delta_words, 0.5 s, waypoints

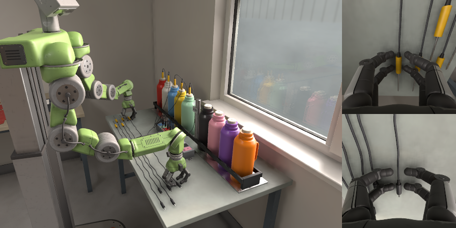R 17 794 997, 0 100 0, 89 0 47, 20, tips 18 -18 130, 18 18 130, -18 18 130, -18 -18 130. L -324 776 1744, 0 100 0, -91 0 -42, 20, tips 18 18 147, 18 -18 147, -18 -18 147, -18 19 146. Base. Camera 791, 0 39 92, 100 1 0

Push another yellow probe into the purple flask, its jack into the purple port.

R down 1 tipaway 0 close 12t500506500i500493500m500492500r500507500 L down 1 tipaway 0 close 14t500492500i500507500m500508500r500492500 B500500500
